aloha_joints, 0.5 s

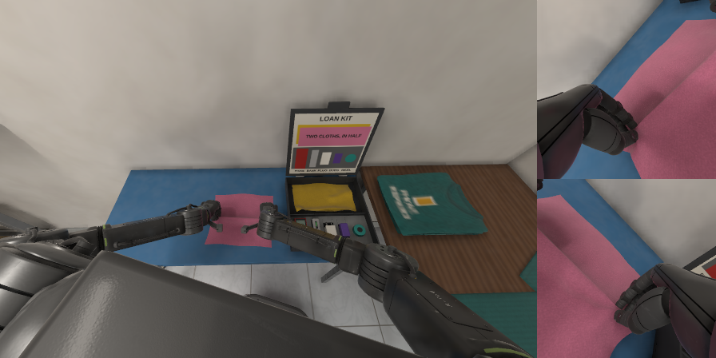R joints 39 1 -91 72 3 -59 75, 428 123 33, 1 0 -100, 94 33 1, 0, tips 13 32 103, 18 44 105, 3 45 105, -10 40 102, -23 41 92. L joints 1 58 -50 105 -2 -45 78, 385 304 33, 1 0 -100, -99 -13 -1, 0, tips 13 -34 103, 18 -45 105, 3 -44 105, -11 -40 102, -23 -41 92. Torso joints 867. Base. Head 16 54. Camera 123 22 747, 56 16 -82, 28 -96 0
[0.025, 1.014, -0.866, 1.835, -0.040, -0.783, 1.360, 0.00, 0.013, -0.034, 0.103, 0.018, -0.045, 0.105, 0.003, -0.044, 0.105, -0.011, -0.040, 0.102, -0.023, -0.041, 0.092, 0.683, 0.020, -1.592, 1.256, 0.050, -1.034, 1.306, 0.00, 0.013, 0.032, 0.103, 0.018, 0.044, 0.105, 0.003, 0.045, 0.105, -0.010, 0.040, 0.102, -0.023, 0.041, 0.092, 0.867, 0.000, 0.000, 0.000, 0.280, 0.951]

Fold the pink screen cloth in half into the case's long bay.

[0.043, 1.175, -0.822, 2.078, 0.097, -0.911, 1.346, 0.00, 0.013, -0.039, 0.101, 0.017, -0.039, 0.103, 0.003, -0.044, 0.104, -0.011, -0.041, 0.102, -0.023, -0.041, 0.092, 0.768, 0.082, -1.549, 1.514, 0.146, -1.235, 1.259, 0.00, 0.013, 0.038, 0.101, 0.017, 0.040, 0.103, 0.003, 0.043, 0.104, -0.010, 0.040, 0.102, -0.023, 0.042, 0.092, 0.867, 0.000, 0.000, 0.000, 0.280, 0.950]
